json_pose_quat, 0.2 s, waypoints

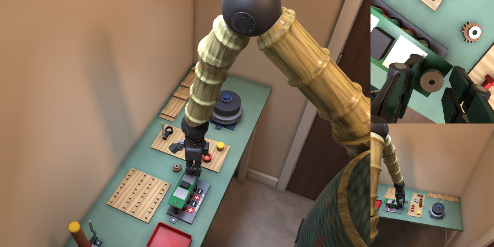R 585 -193 112, 0 0 -100, 36 -93 0, 38. Base. Camera 280 463 1195, 30 -58 -76, -89 -45 0
{"arm": {"position": [0.585, -0.193, 0.112], "rotation": [0.002, -0.983, -0.181, 0.000], "gripper": 0.038}, "base": [0.000, 0.000, 0.000]}

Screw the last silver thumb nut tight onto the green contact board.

{"arm": {"position": [0.586, -0.196, 0.127], "rotation": [0.002, -0.981, -0.194, 0.000]}}
